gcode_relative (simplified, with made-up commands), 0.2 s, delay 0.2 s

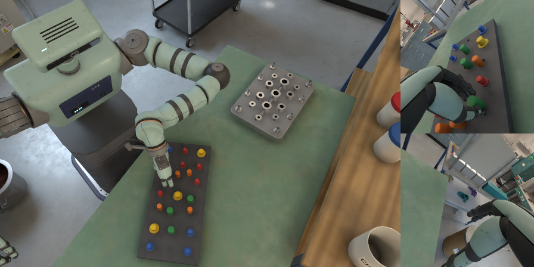R 508 -325 334, 0 0 -100, 98 -21 0, 81, tips 13 -10 103, 18 89 104, 3 90 105. L 524 24 47, -1 0 -100, -97 26 1, 17, tips 13 -25 105, 20 -54 105, 5 -55 105. Base. Camera 845 -125 908, -37 35 -86, 68 74 1

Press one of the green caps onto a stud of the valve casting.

T2 G91 G1 X-0.4 Y0.2 Z-0.2 A0.0 B0.0 C0.0 S0.0
T2 M100 (thumb) 0.5 -4.2 -1.7
T2 M100 (index) 0.1 -1.1 -0.4
T2 M100 (middle) 0.5 -1.2 0.0
